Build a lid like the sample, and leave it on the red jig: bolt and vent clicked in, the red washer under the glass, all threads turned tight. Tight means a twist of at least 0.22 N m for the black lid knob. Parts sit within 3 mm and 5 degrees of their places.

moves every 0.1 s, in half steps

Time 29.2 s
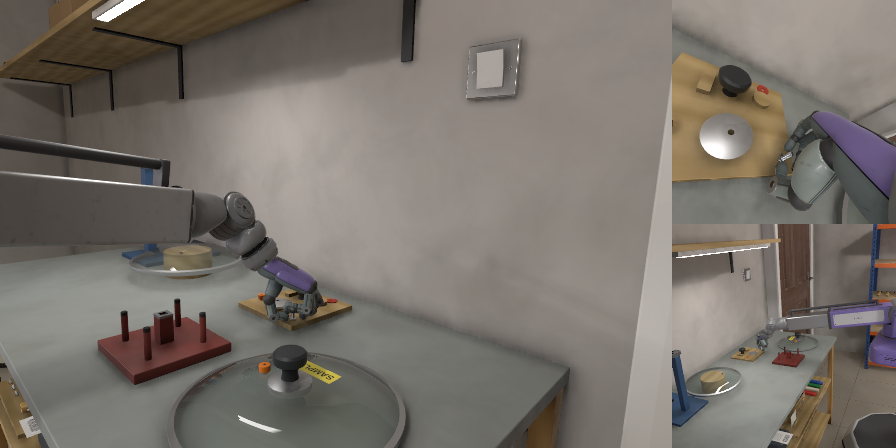C509 R483577434500600500597500525004t518531604i518564604m507536587r491532578l482532570e442524403

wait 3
Ri500501502
hold
Rt499499500
Ri499501502
hold
hold
R500500497t500503500i500498501
R500496497t500505500i500496500
hold
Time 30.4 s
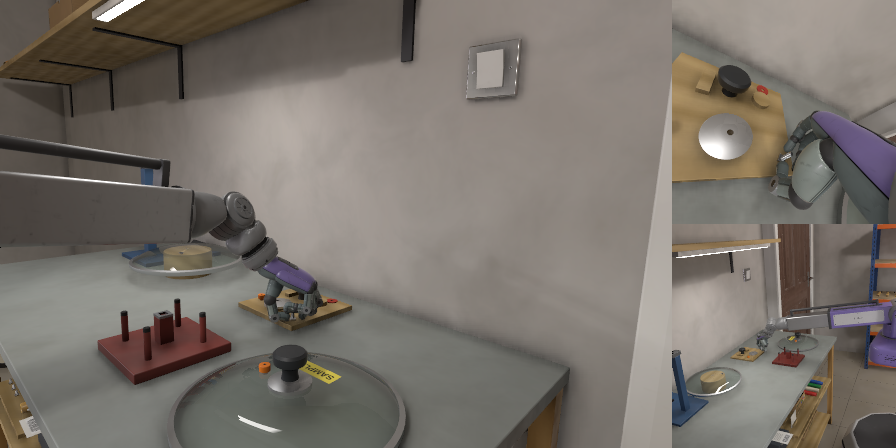C509 R483577434500600500597500525001t517533604i518562604m507536587r491532578l482532570e442524403

Ri501495499
Rt501502500i501495499
hold
Rt500502500i500496499
Rt500503500i501496499
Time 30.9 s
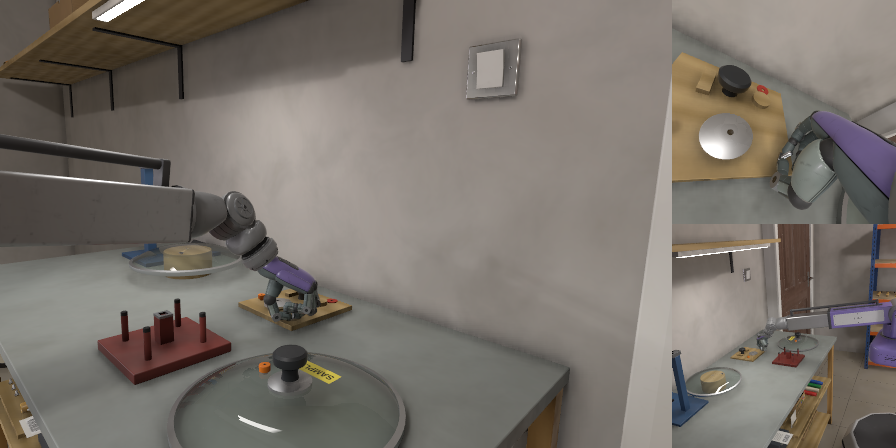C509 R483577434500600500597500525000t518536604i519556603m507536587r491532578l482532570e443524403

Rt500501499i500498499m500500499
Rt501503498i501497498m500498496r500499496l501500497
R500494497l502499496
R500488497t500504498i501495498m500498496r500499496
R499480499m500498496r500499496l502500496
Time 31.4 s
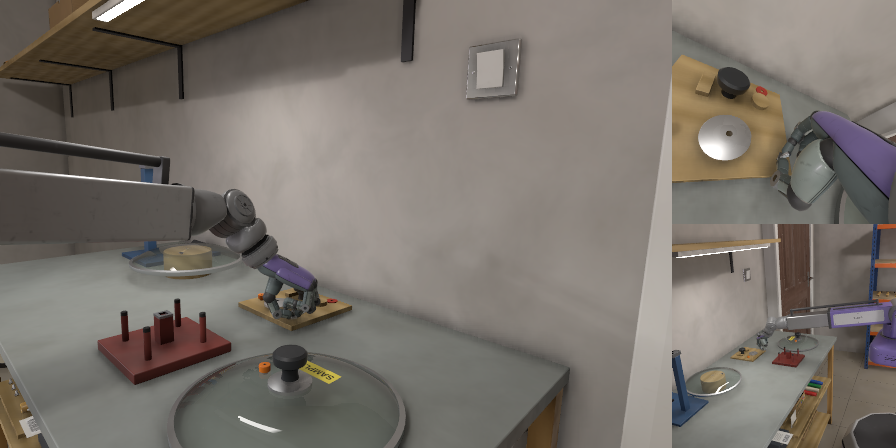C509 R483576434500600500597500525000t518537605i520556604m507534583r492531575l483531566e443523403

R499476499m500498496r500499496l501499496
R500470497t500504497i501495497m500499496r500499496
R500464497m500499496r500499496l501500496
R500464497
R500470497m500500496r500499496
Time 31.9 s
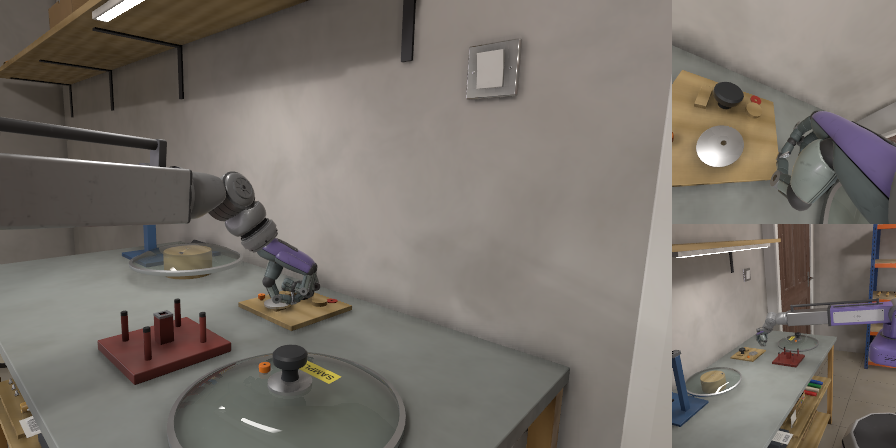C509 R482568434500600500597500525000t518537605i520556604m507532577r492529569l483531560e442517403

R500482497
Rm500500497r500500496l500500499
hold
hold
R480496486500514500500
R459492474500528500500
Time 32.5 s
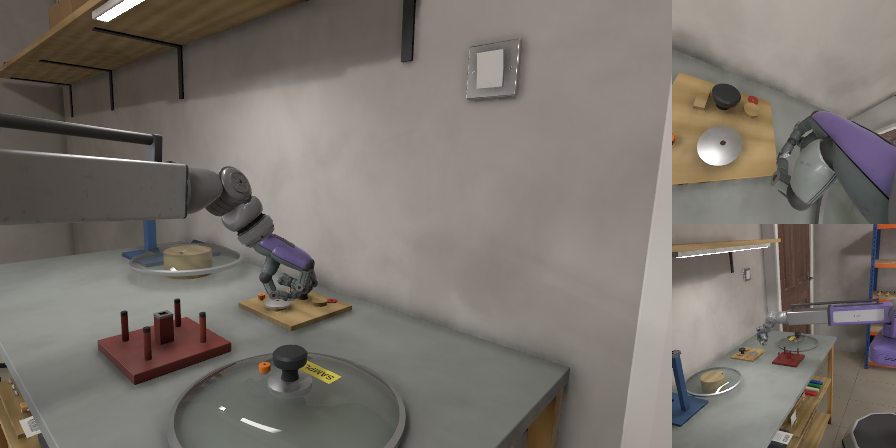C509 R480567433500600500598500519000t518537605i520556604m507532574r492529566l483531558e441515403

R433486460500542500500
R417482450500552500500
R406476442500558500500
R402474441499560499500
R399474438497562500500
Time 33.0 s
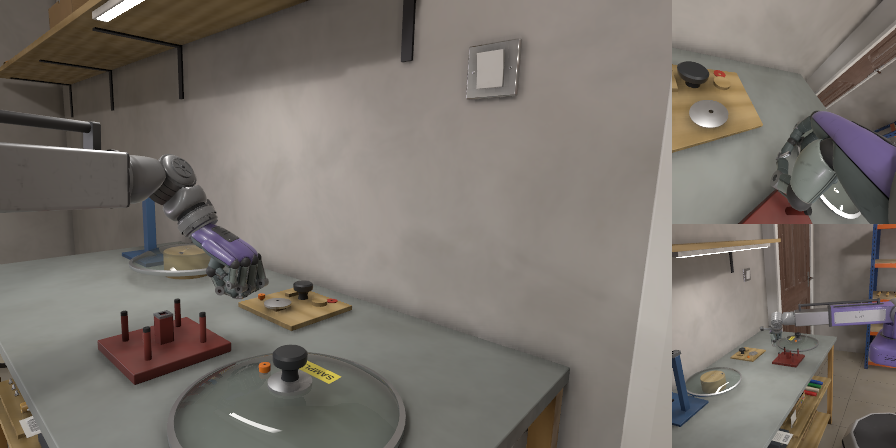C509 R458562420501600501596499473000t518537605i520556604m507532573r492529566l483531558e421511401

R402476441499562501500
R404480443500560503500
R412488448499556501500
R430496457497546503500
R447500468497534503500
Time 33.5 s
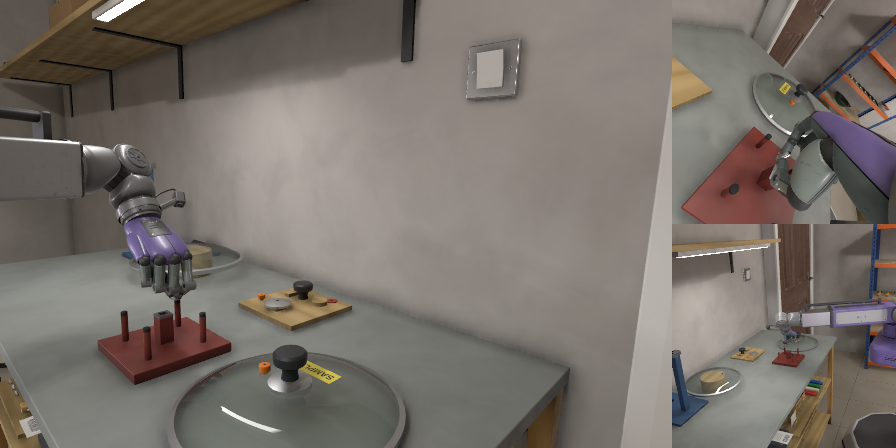C509 R437559408501600501573500432000t518537605i520556604m507532573r492529566l483531558e405508400

R473500482499518501500
R489500492
hold
hold
R501498499499500501500
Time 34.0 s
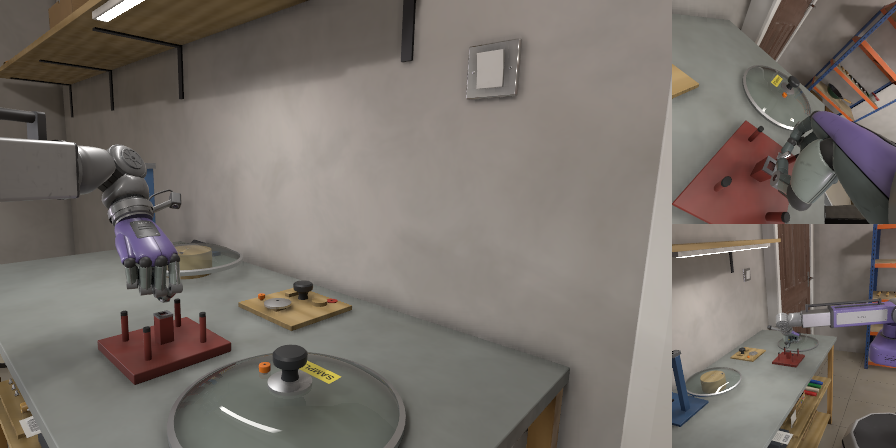C509 R434559406501600500570499429000t518537605i520556604m507532573r492529566l483531558e403508400

hold
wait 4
R499500499
hold
hold
hold
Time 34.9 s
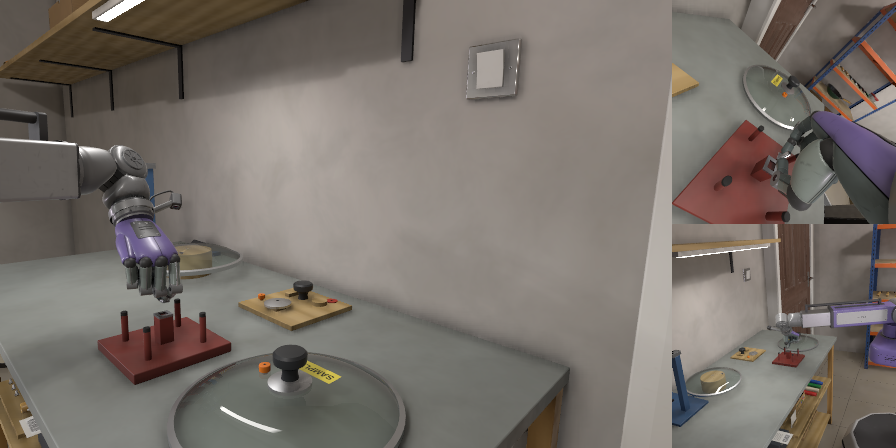C509 R434560406500600499570499428000t518537605i520556604m507532573r492529566l483531558e403509400

R497510503
R493518504
R493520504
R497512503
R499510501
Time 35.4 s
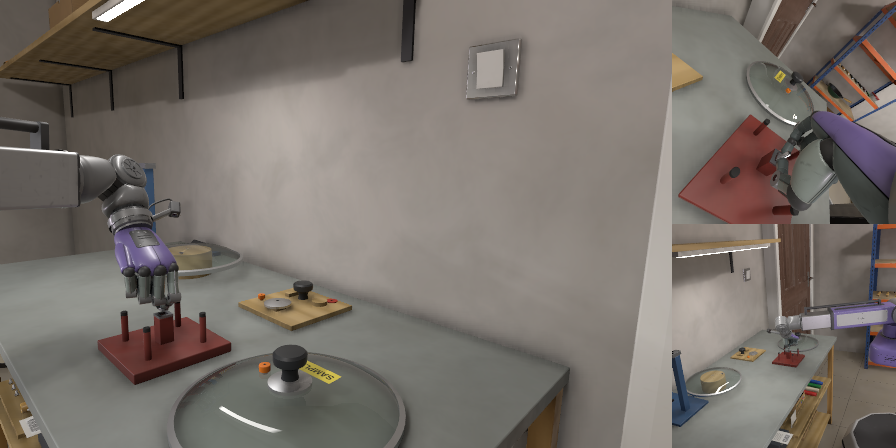C509 R433563408500600499570499429000t518537605i520556604m507532573r492529566l483531558e402512401

R499508499t500505496i500496497m500501499r500501498
R500508497
R501506499
R501506499
R500504497501500501500
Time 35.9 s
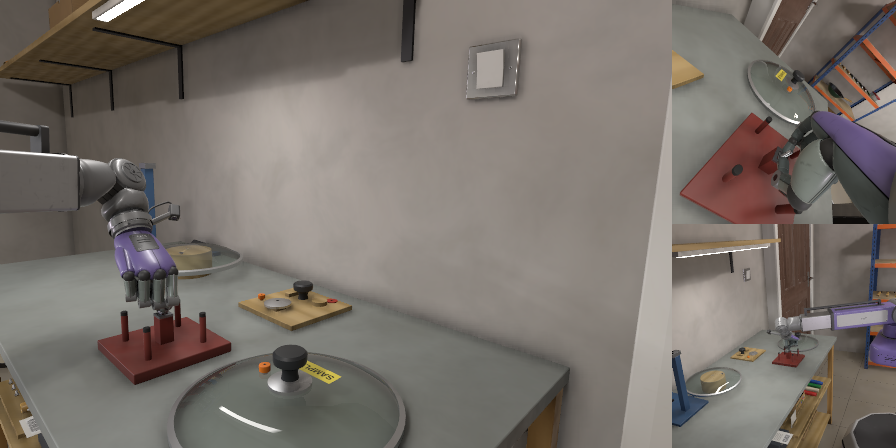C509 R433565408501600500570499429000t518537604i519557603m507533572r492530566l483531558e402513401

hold
hold
R501504499t500503498i501496498
Rt500501500i500499500r500500499
Rt500499500i500501500r500500501
Rr499500500
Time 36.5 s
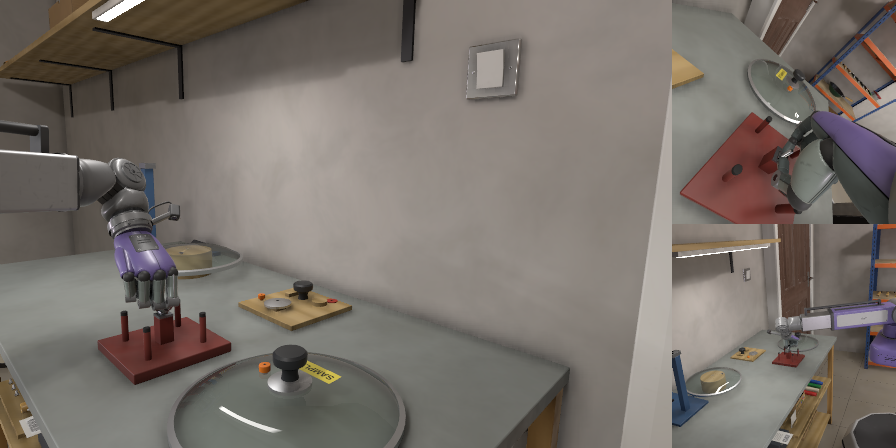C509 R433565408500600500570500428000t518537604i519557603m507533572r492530566l483531558e402513401

Rt500498500r500500499
Ri499502501r500500499
Rt500497501i499503502
hold
Rt500498500i499504502
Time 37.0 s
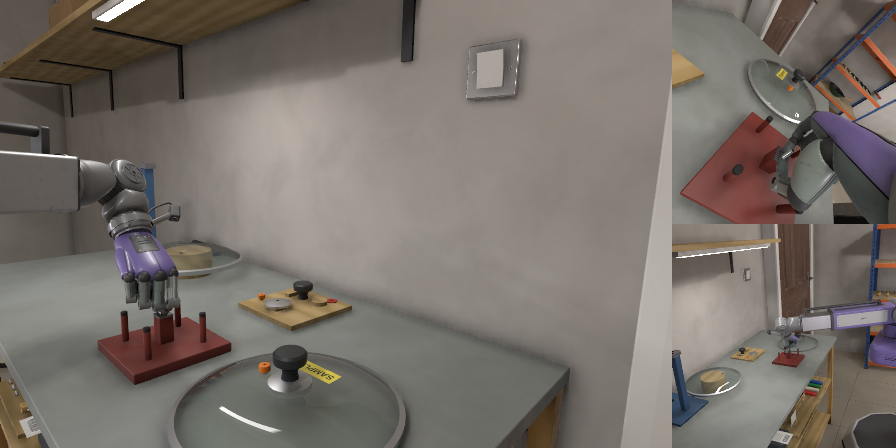C509 R433565408500600500570500429000t518534604i519558603m507533573r492530566l483531558e402513401

R501496496t500498500
R501490496i499504502
R503490497t500501500i499504502
R501492499i500501500m500501503r500500503l500500502
Rr499501507l499501505
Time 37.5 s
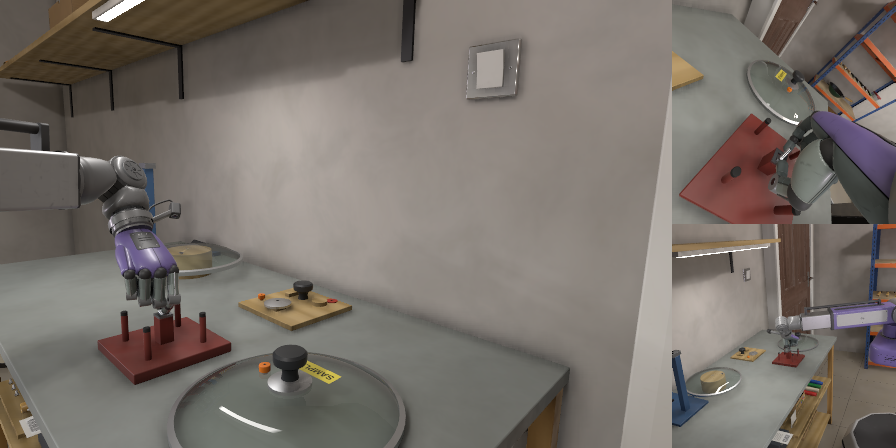C509 R433564407500600500570500429000t518534604i518563605m507533573r492529567l483531559e403512401

Ri500499499m500500508r499501507l500500505
Rm500501506r499501507l500501509
Ri500499500r500501505l500501508
Rm500501503r500501503
Rm500501503r500501502
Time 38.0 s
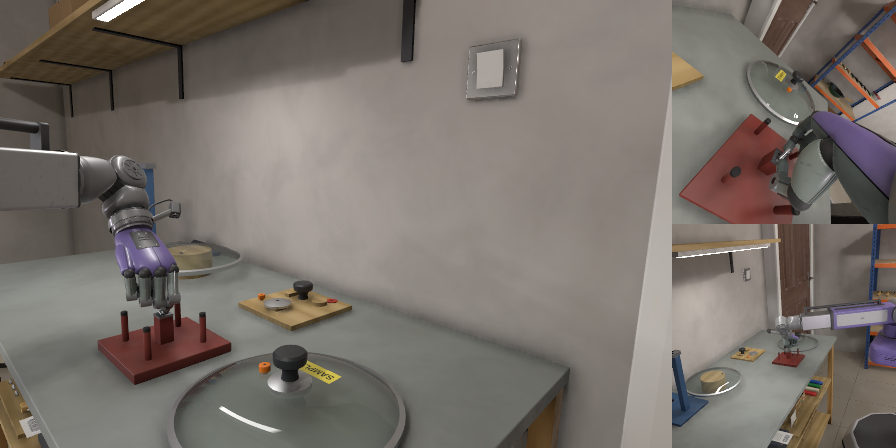C509 R433564407500600500570500429000t518534604i518562605m507534581r492531577l482532569e403512401

hold
Rm499501503
Rm499501503
hold
R500502497m500501503
Rm500501502
hold
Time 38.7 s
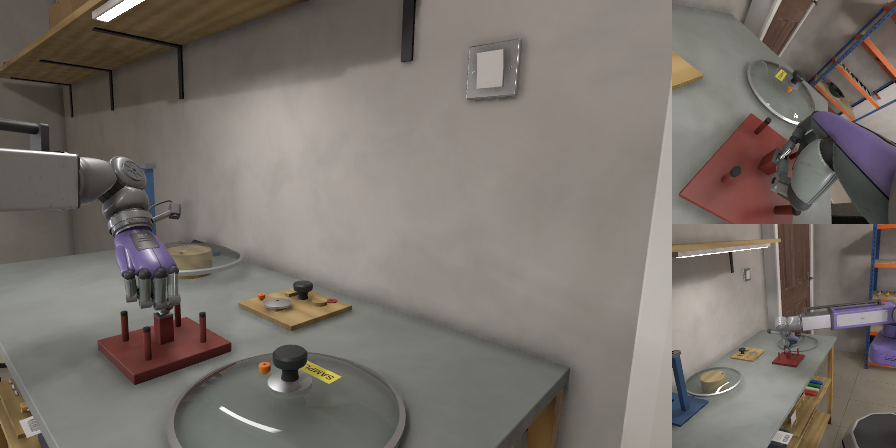C509 R433564407500600500570500429000t518534604i518561605m506536586r491532578l482532570e403512401

hold
hold
Rt500503500i501496499
Rt500505501i501495499
Ri501495499
Ri501495499
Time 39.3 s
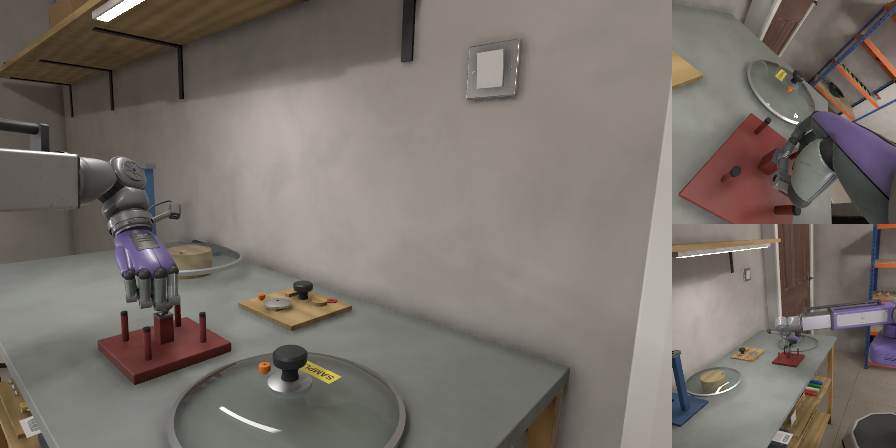C509 R433564407500600500570500429000t518538604i519557604m506536587r491532578l482532570e403512401

Ri500499500
Rt500499498i500498498m500500499r500499498
Rt500501497i500497497m500498496r500499496l501499497
Ri500496497l501499496
Rt500503499m500498496r500499496
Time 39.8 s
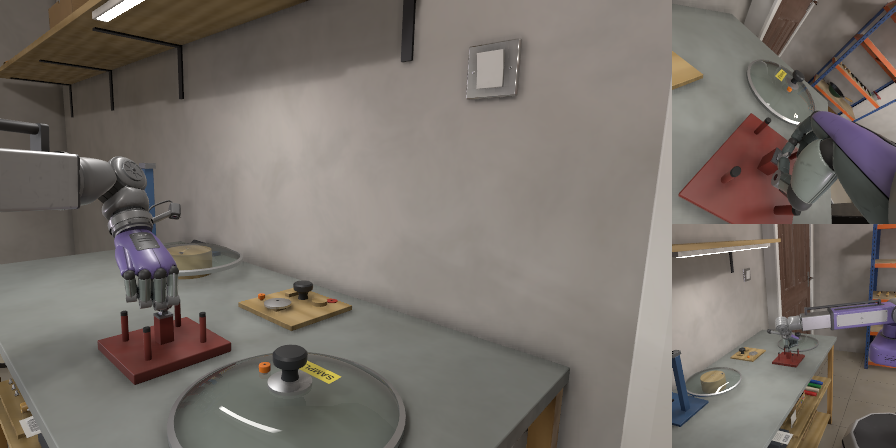C509 R433564407500600500570500428000t518538603i519555602m506535584r492531576l482531568e403512401

Rm500498496r500499496l501499496
Rm500498496r500499496l501500496
Rm500499496r500499496
Rt501503498m501499496r500499496l501500497
Rm500499496r500499496l501500497
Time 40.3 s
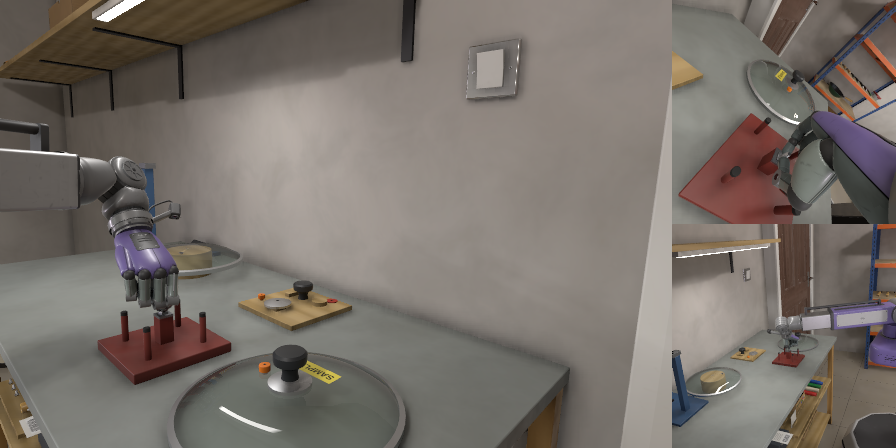C509 R433564407500600500570500429000t518539603i519555602m507533578r492530571l483531562e403512401

hold
Rm500500497r500500496
hold
R501500499
R501502499
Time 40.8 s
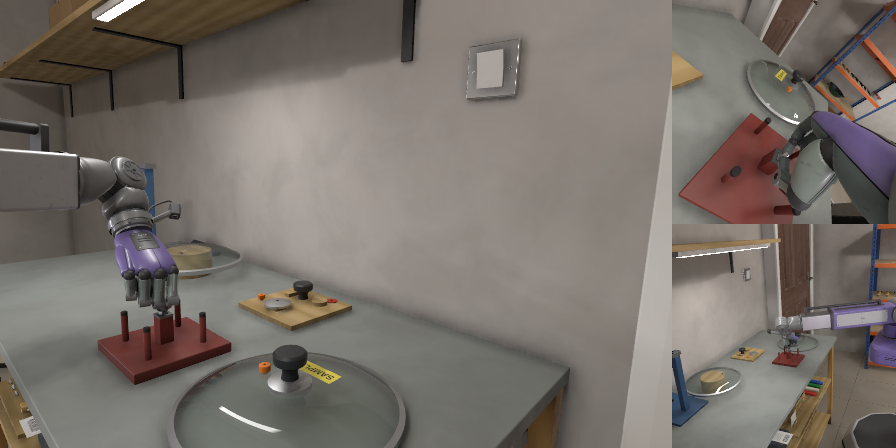C509 R433564407500600500570500429000t518539603i519555602m507533574r492529567l483531559e403512401

R501504499
R499508499
R499514499
R500518500
R500520500500500500500
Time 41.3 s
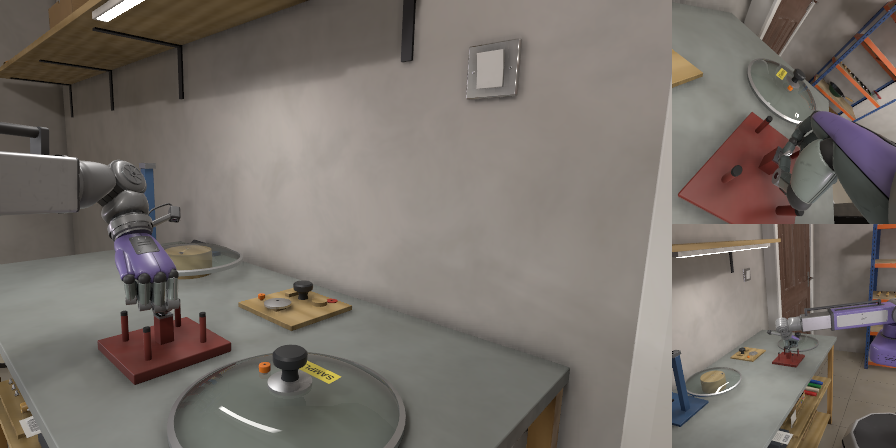C509 R433566407500600500570500428000t518540601i520555601m507533574r492529567l483531559e403514401

R500524500i501496500m500500499r500500497
R501526499
R501528499
hold
R503528500
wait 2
R503520500t500501501i500498501r500500499l500500501
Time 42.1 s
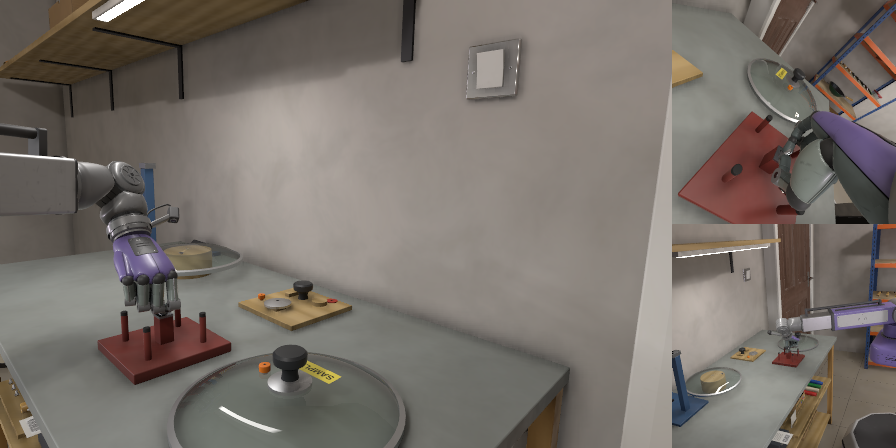C509 R433566407501600501570500428000t519540600i521556600m507533573r492529566l483531559e402514401

R503512500t500500501i500500501r500500501l500500501
R503504500t500499500i500501500r499500500l501500500
R503492500r500500499l501500500
R503474500t500498500i500501500r500500499
R501456499t500498500i500501500
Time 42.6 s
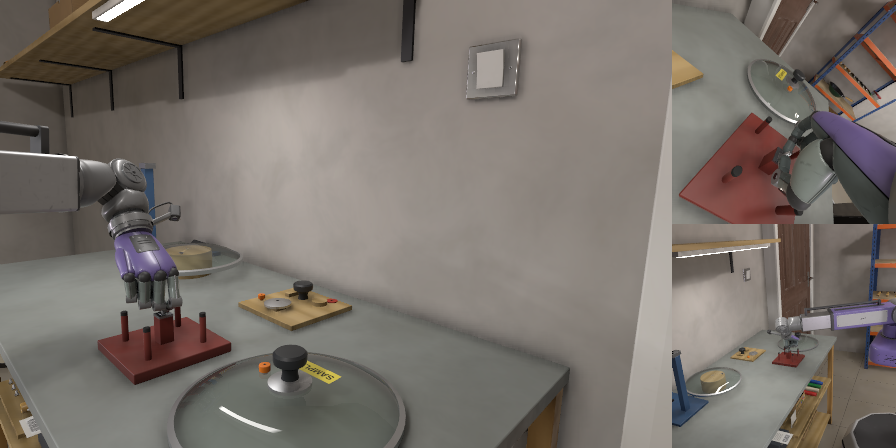C509 R433564407500600500570500428000t519539601i520557600m507533573r492529567l483531559e403512401

R500452497t500494501i499504501m500500501r500500501l500500501
R500458497t500493502i499507503m500501507r499500503l500500502
R500476497t499494503i498506504m500502509l499501508
R500490500m499503509r499500503l500501506
R500498500i499502502m499502507r500501503
